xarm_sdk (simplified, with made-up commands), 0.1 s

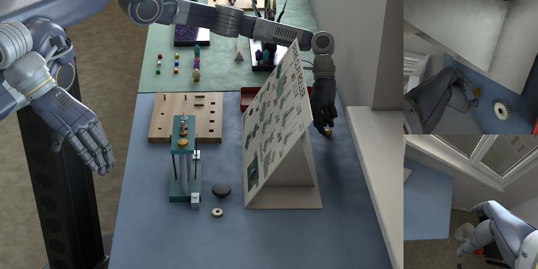R 362 -470 387, 0 0 -100, 100 0 0, 96, tips 15 -12 123, 21 106 124, 4 106 125, -13 107 122, -28 104 102. L 602 323 26, 42 -3 -91, 7 100 0, 20, tips 15 -22 124, 15 -71 125, 6 -43 74, -10 -40 66, -21 -39 60. Base. Camera 1014 -1256 1100, -38 73 -56, 90 44 -3
right.set_servo_cartesian([361.5, -470.2, 386.5, -179.9, -0.1, 90.0])
right.set_gripper_position(850)
right.move_thumb(14.9, -12.0, 123.1)
right.move_index(21.1, 105.6, 124.2)
right.move_middle(3.9, 106.3, 125.3)
right.move_ring(-12.5, 106.7, 121.6)
right.move_little(-28.1, 104.4, 102.2)
left.set_servo_cartesian([602.4, 323.0, 25.7, -179.8, 25.0, 175.9])
left.set_gripper_position(178)
left.move_thumb(15.1, -22.1, 124.2)
left.move_index(15.0, -71.1, 125.4)
left.move_middle(6.1, -43.3, 74.4)
left.move_ring(-9.9, -40.3, 66.3)
left.move_little(-21.2, -39.1, 59.8)
base.move(0.0, 0.0, 0.0)

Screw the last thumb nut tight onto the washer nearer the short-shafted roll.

right.set_servo_cartesian([361.5, -470.1, 386.6, -179.9, -0.1, 90.0])
left.set_servo_cartesian([602.0, 323.5, 17.5, -179.8, 25.0, 175.9])
left.set_gripper_position(112)
left.move_thumb(15.1, -27.0, 124.2)
left.move_index(15.3, -66.1, 125.4)
left.move_middle(6.0, -43.6, 74.1)
left.move_ring(-10.2, -40.3, 66.3)
left.move_little(-20.9, -39.5, 59.7)
base.move(0.0, -0.1, 0.0)
